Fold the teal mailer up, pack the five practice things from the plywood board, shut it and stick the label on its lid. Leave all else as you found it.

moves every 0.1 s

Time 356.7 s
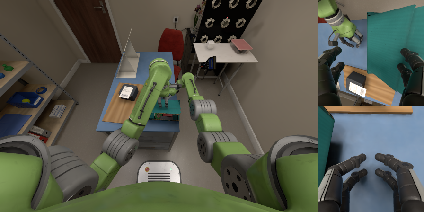C557 R511677386433574503505500600016t518484647i518516647m482516646r482484647e554608311 L512628347511594531495532405117t519567646i518433646m482434647r482567647e471604269 E500557

Lr500497501e500505500
R500499500 Lr500498500
hold
hold
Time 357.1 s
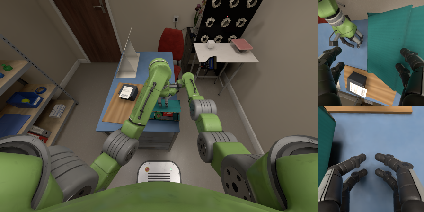C558 R511678386433574503505500600016t518484647i518516647m482516646r482484647e554608310 L512628347511594531495532405117t519566647i518433646m482434647r482564648e471604268 E500557

Lr500502499
L500501499501500500500
Lr500503499
Re500492504
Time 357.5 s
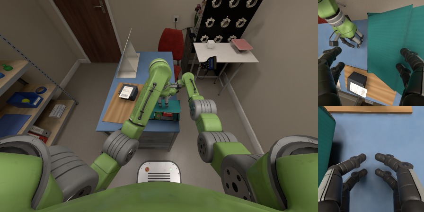C557 R511678386433574503505500600016t518484647i518516647m482516646r482484647e554608310 L512628347511594532495532405117t519566647i518433646m482434647r482565647e471604268 E500557

L500500503t500502500i500499500m500498499r500505499
L500500507m500498499
L500500510m500499500r500505499
L500499512
